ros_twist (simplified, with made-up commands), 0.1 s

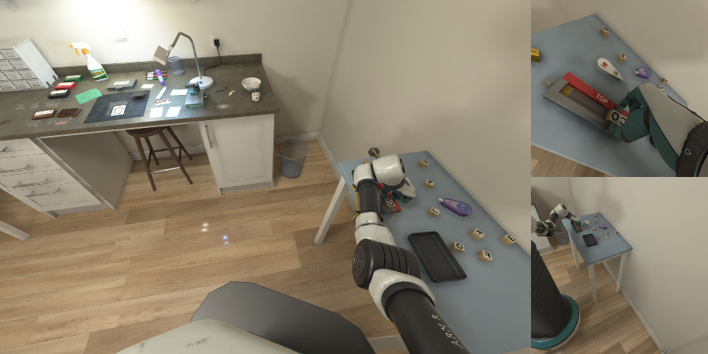R 622 -281 877, -2 -1 -100, 47 -88 0, 16, tips 15 25 124, 15 68 125, 6 46 62, -10 43 56, -22 42 51. Base. Head 18 50. Camera 69 21 1519, 61 20 -77, 31 -95 0

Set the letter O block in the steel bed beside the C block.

twist: {linear: {x: -0.025, y: -0.072, z: 0.102}, angular: {x: 0.01, y: -0.03, z: 0.26}}
gripper: {position: 0.023}
thumb: {thumb_x: 0.000, thumb_y: 0.000, thumb_z: 0.000}
index: {index_x: 0.000, index_y: 0.000, index_z: 0.000}
middle: {middle_x: 0.000, middle_y: -0.010, middle_z: 0.027}
ring: {ring_x: 0.000, ring_y: -0.001, ring_z: 0.017}
little: {little_x: 0.000, little_y: -0.001, little_z: 0.011}
cmd_vel: {linear: {x: 0.000, y: 0.000}, angular: {z: 0.00}}
head: {pan: 0.00, tilt: 0.00}
